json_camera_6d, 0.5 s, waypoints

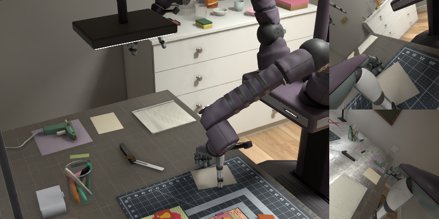R -62 -248 1782, 4 87 49, -89 25 -38, 114, tips 15 -24 137, 21 109 141, 4 109 141, -13 110 136, -28 111 118. L 166 218 1467, 3 86 50, 23 49 -84, 114, tips 15 24 137, 21 -109 140, 4 -101 140, -13 -103 136, -27 -103 121. Camera 923, -4 -87 -49
{"right": {"position": [-0.062, -0.248, 1.782], "rotation": [0.449, 0.420, -0.789, -0.893, 0.248, -0.377], "gripper": 0.114, "thumb": [0.015, -0.024, 0.137], "index": [0.021, 0.109, 0.141], "middle": [0.004, 0.109, 0.141], "ring": [-0.013, 0.110, 0.136], "little": [-0.028, 0.111, 0.118]}, "left": {"position": [0.166, 0.218, 1.467], "rotation": [0.974, -0.136, 0.183, 0.226, 0.485, -0.844], "gripper": 0.114, "thumb": [0.015, 0.024, 0.137], "index": [0.021, -0.109, 0.140], "middle": [0.004, -0.101, 0.140], "ring": [-0.013, -0.103, 0.136], "little": [-0.027, -0.103, 0.121]}}

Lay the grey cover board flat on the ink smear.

{"right": {"position": [-0.062, -0.248, 1.782], "rotation": [0.449, 0.420, -0.789, -0.893, 0.247, -0.377], "gripper": 0.114, "thumb": [0.015, -0.024, 0.137], "index": [0.021, 0.109, 0.141], "middle": [0.004, 0.109, 0.141], "ring": [-0.013, 0.110, 0.136], "little": [-0.028, 0.111, 0.118]}, "left": {"position": [0.166, 0.220, 1.470], "rotation": [0.974, -0.138, 0.181, 0.225, 0.477, -0.850], "gripper": 0.081, "thumb": [0.015, 0.006, 0.140], "index": [0.021, -0.091, 0.141], "middle": [0.004, -0.087, 0.141], "ring": [-0.013, -0.088, 0.136], "little": [-0.027, -0.090, 0.120]}}
